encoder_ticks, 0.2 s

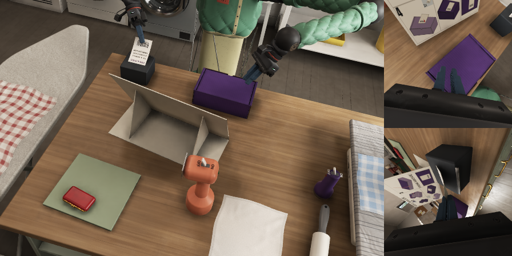R joints 105 85 -92 130 -98 46 135, 678 -365 133, 70 42 -58, -66 8 -74, 0. L joints 114 42 -104 96 -64 56 -15, 857 91 161, 24 -52 -82, -90 -43 0, 14. Torso joints 506. Base. Camera 1940 -70 1060, -66 -2 -75, -13 99 9
3237,3013,1004,3527,932,2573,3584,0,3347,2522,864,3144,1322,2686,1883,14,506,0,0,2048

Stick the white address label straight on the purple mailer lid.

3251,2990,1031,3531,933,2602,3615,0,3347,2522,864,3143,1322,2686,1882,14,506,0,0,2048
